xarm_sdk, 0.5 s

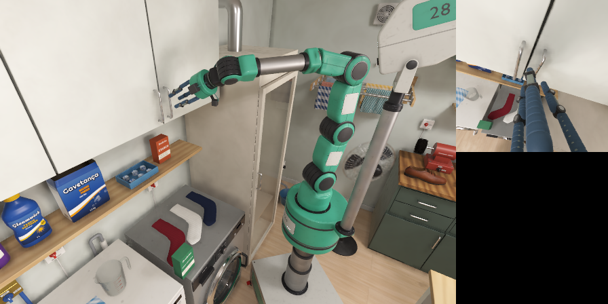R 725 -153 1754, 66 -56 -50, 1 -66 75, 43. Camera 719 856 2085, -19 -83 -52, -98 22 0
arm.set_servo_cartesian([724.7, -153.3, 1753.6, 123.7, -25.8, 33.7])
arm.set_gripper_position(283)

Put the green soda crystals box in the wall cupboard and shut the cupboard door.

arm.set_servo_cartesian([735.6, -165.2, 1742.4, 123.7, -25.8, 33.8])
